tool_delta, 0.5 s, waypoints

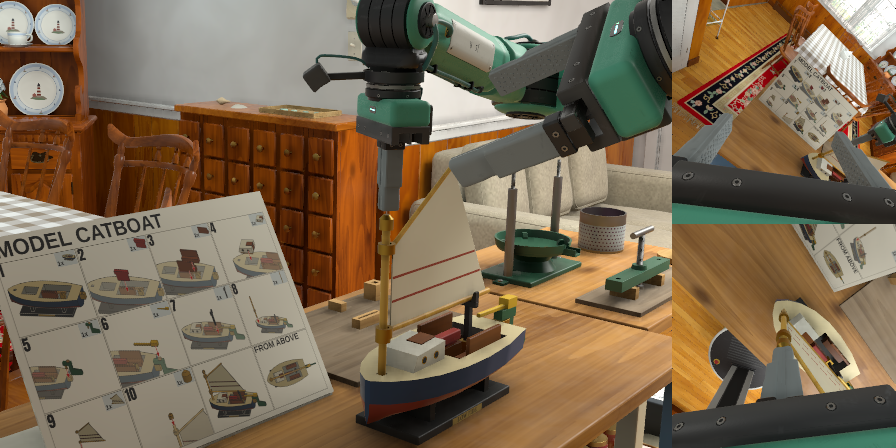R 65 225 1099, -1 100 0, -33 0 94, 0. L 110 78 667, -75 43 51, 33 -43 84, 110. Camera 527, 0 23 97, 100 -2 0

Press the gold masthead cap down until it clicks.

R499500509500499500501 L500501500
